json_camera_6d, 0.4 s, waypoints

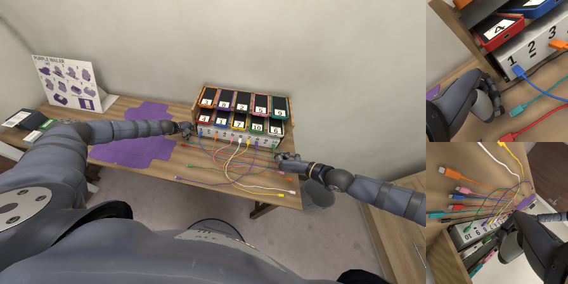R 304 44 633, -9 -68 73, -83 45 33, 0, tips 21 44 81, 18 47 124, 6 43 74, -10 41 66, -22 38 59. L -134 -39 850, 19 56 81, -33 81 -49, 6, tips 18 -31 104, 18 -60 108, 7 -44 74, -10 -40 66, -22 -39 59. Base. Head 14 55. Camera 667, 0 -58 -82
{"right": {"position": [0.304, 0.044, 0.633], "rotation": [0.550, 0.576, 0.604, -0.831, 0.452, 0.326], "gripper": 0.000, "thumb": [0.021, 0.044, 0.081], "index": [0.018, 0.047, 0.124], "middle": [0.006, 0.043, 0.074], "ring": [-0.010, 0.041, 0.066], "little": [-0.022, 0.038, 0.059]}, "left": {"position": [-0.134, -0.039, 0.850], "rotation": [0.924, 0.178, -0.337, -0.333, 0.807, -0.487], "gripper": 0.006, "thumb": [0.018, -0.031, 0.104], "index": [0.018, -0.060, 0.108], "middle": [0.007, -0.044, 0.074], "ring": [-0.010, -0.040, 0.066], "little": [-0.022, -0.039, 0.059]}, "base": [0.000, 0.000, 0.000], "head": [0.241, 0.960]}

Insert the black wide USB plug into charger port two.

{"right": {"position": [0.304, 0.043, 0.634], "rotation": [0.551, 0.577, 0.603, -0.830, 0.452, 0.325], "gripper": 0.000, "thumb": [0.021, 0.044, 0.081], "index": [0.018, 0.048, 0.125], "middle": [0.006, 0.043, 0.075], "ring": [-0.010, 0.041, 0.066], "little": [-0.022, 0.038, 0.059]}, "left": {"position": [-0.134, -0.036, 0.856], "rotation": [0.925, 0.178, -0.336, -0.333, 0.807, -0.488], "gripper": 0.000, "thumb": [0.018, -0.036, 0.104], "index": [0.019, -0.053, 0.104], "middle": [0.007, -0.044, 0.071], "ring": [-0.010, -0.040, 0.063], "little": [-0.021, -0.039, 0.056]}, "base": [0.000, 0.000, 0.000], "head": [0.243, 0.959]}
